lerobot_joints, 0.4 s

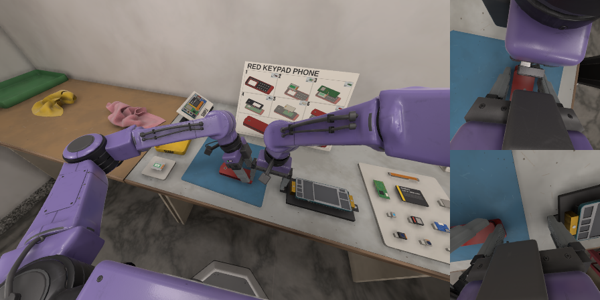R joints 154 -8 24 109 7 -51 53, 440 -76 21, 0 -1 -100, -17 -99 1, 93. L joints 86 36 96 105 -52 -83 -10, 452 -4 37, -8 -47 -88, -99 17 0, 58. Torso joints 590. Base. Head 11 48. Camera 123 14 505, 66 13 -74, 19 -98 0
{"right_j1.pos": 153.6, "right_j2.pos": -7.6, "right_j3.pos": 24.5, "right_j4.pos": 109.3, "right_j5.pos": 6.6, "right_j6.pos": -51.4, "right_j7.pos": 53.4, "right_grip.pos": 99, "left_j1.pos": 86.0, "left_j2.pos": 36.5, "left_j3.pos": 96.4, "left_j4.pos": 105.0, "left_j5.pos": -52.5, "left_j6.pos": -83.3, "left_j7.pos": -9.7, "left_grip.pos": 62, "t1.pos": 590.3, "forward.pos": 0.0, "left.pos": 0.0, "turn_left.pos": 0.0, "pan.pos": 10.9, "tilt.pos": 48.2}

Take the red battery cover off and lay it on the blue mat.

{"right_j1.pos": 151.9, "right_j2.pos": -10.8, "right_j3.pos": 24.1, "right_j4.pos": 107.7, "right_j5.pos": 6.5, "right_j6.pos": -52.5, "right_j7.pos": 55.0, "right_grip.pos": 100, "left_j1.pos": 84.2, "left_j2.pos": 35.3, "left_j3.pos": 97.5, "left_j4.pos": 103.8, "left_j5.pos": -53.2, "left_j6.pos": -84.6, "left_j7.pos": -9.1, "left_grip.pos": 62, "t1.pos": 589.5, "forward.pos": 0.0, "left.pos": 0.0, "turn_left.pos": 0.0, "pan.pos": 10.8, "tilt.pos": 48.1}
